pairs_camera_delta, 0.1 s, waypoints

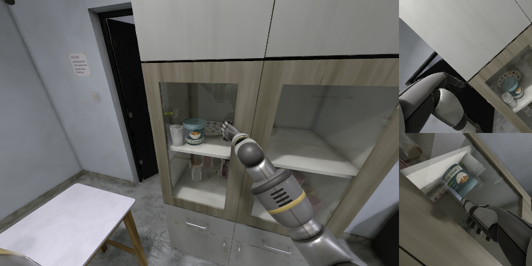R 162 -14 576, 54 -38 75, -84 -22 49, 0, tips 54 81 67, 20 68 88, 4 71 93, -11 66 89, -26 57 76. L -279 -242 229, 8 64 76, -21 76 -62, 81, tips 13 10 103, 18 -89 104, 3 -89 105, -11 -90 102, -24 -88 86. Camera 1483, 0 -91 -41

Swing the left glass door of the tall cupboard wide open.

R: position x=+3 y=-6 z=+13 rotation rx=+0.2 ry=+0.0 rz=-0.4 thumb thumb_x=-1 thumb_y=+1 thumb_z=+0 index index_x=-1 index_y=+0 index_z=+0 middle middle_x=+0 middle_y=+0 middle_z=+0 ring ring_x=+0 ring_y=+0 ring_z=+0 little little_x=+0 little_y=+0 little_z=+0 | L: position x=+0 y=+0 z=+0
